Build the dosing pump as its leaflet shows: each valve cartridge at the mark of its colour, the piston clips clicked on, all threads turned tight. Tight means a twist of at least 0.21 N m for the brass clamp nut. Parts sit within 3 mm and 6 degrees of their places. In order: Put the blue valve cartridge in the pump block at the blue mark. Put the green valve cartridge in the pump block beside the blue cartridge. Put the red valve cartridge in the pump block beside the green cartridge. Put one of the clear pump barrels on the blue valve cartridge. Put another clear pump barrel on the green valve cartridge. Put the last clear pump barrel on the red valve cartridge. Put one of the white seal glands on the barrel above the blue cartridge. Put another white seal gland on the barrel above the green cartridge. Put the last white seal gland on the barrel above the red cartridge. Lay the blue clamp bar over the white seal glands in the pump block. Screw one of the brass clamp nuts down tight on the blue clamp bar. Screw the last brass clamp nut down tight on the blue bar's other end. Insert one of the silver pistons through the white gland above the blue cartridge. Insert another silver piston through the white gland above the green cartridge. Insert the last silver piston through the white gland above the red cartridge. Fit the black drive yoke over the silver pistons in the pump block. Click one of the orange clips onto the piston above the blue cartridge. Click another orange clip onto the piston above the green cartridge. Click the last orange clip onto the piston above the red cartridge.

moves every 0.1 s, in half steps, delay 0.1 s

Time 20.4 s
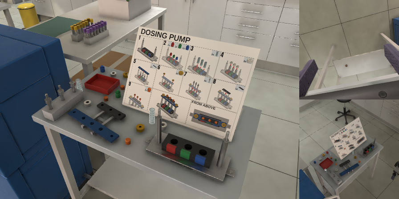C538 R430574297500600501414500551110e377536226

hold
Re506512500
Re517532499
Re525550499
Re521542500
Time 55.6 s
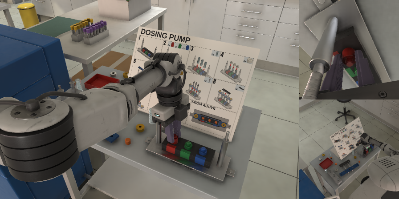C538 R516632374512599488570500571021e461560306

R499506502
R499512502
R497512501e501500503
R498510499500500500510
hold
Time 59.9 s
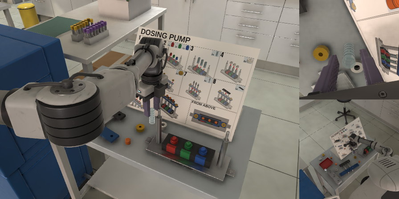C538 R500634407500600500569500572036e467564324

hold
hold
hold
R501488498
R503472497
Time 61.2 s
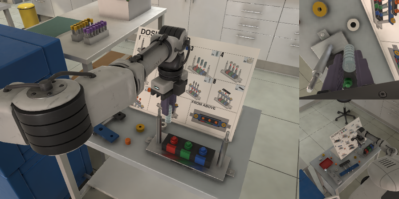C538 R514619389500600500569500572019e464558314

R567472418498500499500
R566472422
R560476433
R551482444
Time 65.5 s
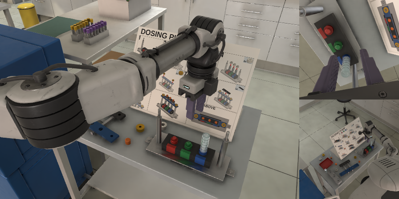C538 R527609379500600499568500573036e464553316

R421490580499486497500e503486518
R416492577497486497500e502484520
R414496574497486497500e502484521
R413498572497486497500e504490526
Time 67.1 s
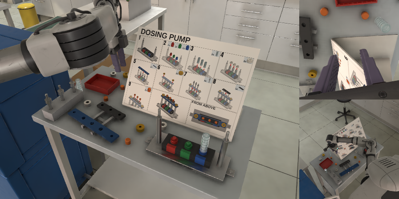C538 R471614452514599495531500595036e464551367

R519532573499490496500
R520532550501494498500
R518528531501496498500
R512518514
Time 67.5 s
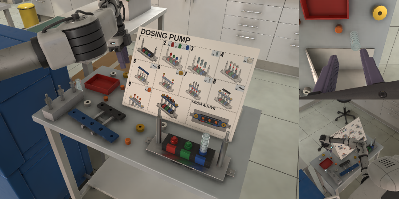C538 R474620465516599495526501597036e461555378

R505506504
hold
hold
R503518499502498501500e502502501
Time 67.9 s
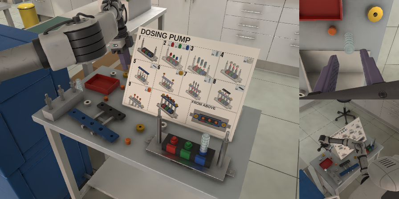C538 R475622467517599495525500597036e460557380

R504534499
R507546498
R507548498
R507542498501500498500
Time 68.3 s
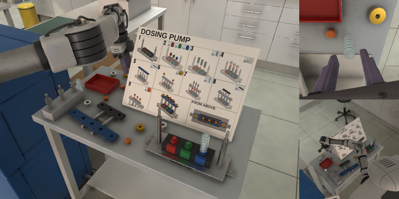C538 R476628467516599496524500597036e460559379

R505534497501500498475
R503520499
R503510499
hold
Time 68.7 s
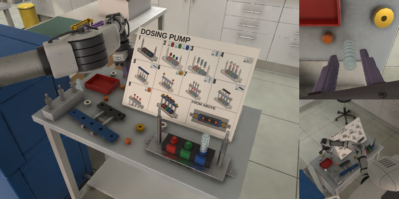C538 R477635466517598496524499597036e461563379

hold
hold
hold
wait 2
R500486500499500502500
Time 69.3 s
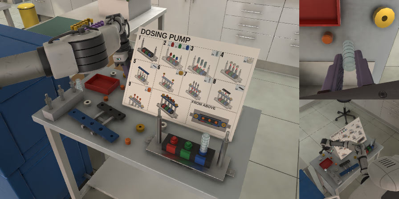C538 R477635466517598497524499597019e461564379

R497470497e500480500
R488452486e504466487
R478444468
R467440444
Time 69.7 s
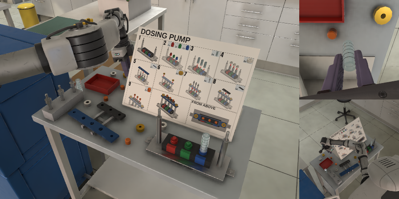C538 R475628464517599496524500597019e461560378

R465442424
R474448406e518454409
R489456398e514458402
R512464393e510466394
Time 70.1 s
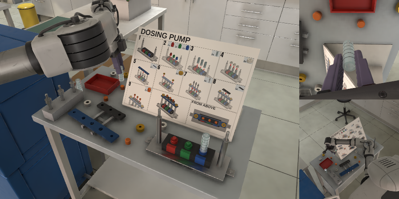C538 R470617448517598497524499597019e465552363

R534472395
R556480400
R569484406e496492411
R575490412e493496420
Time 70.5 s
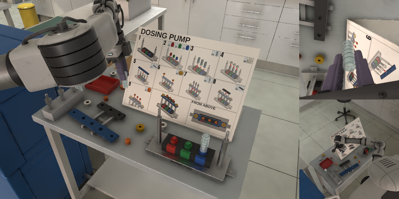C538 R478612427517599496524500597019e466547341

R582492418e491498428
R585496422e490504436
R587496420e490504445
R587498420e491510449
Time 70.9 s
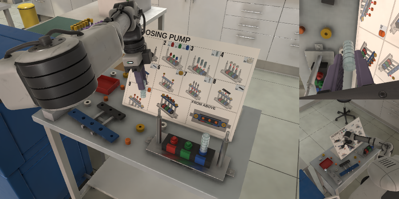C538 R497610408516599496524500597019e464547323

R587498422e491508455
R584498419e490506459
R580498416e489506461
R573500412e489510461
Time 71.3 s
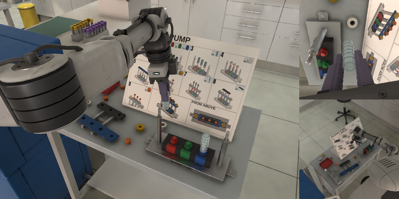C538 R512610394517599496524500597019e463548316

R563500411e487506460
R547502414
R532502422
R515510444497500501500
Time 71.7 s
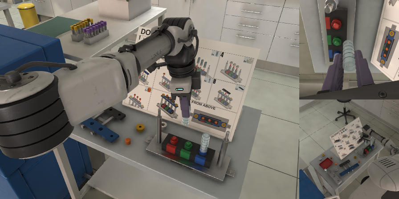C538 R525610374517598496524499597019e459550305

R504518466
R500516487
hold
R500500500
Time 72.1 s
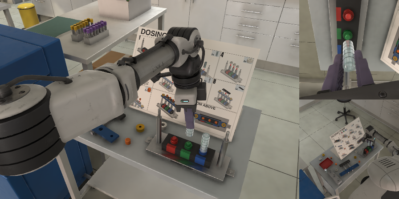C538 R526612370516599495524501597019e458552303

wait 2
R501510498
R501520498
R503528499
R502528501
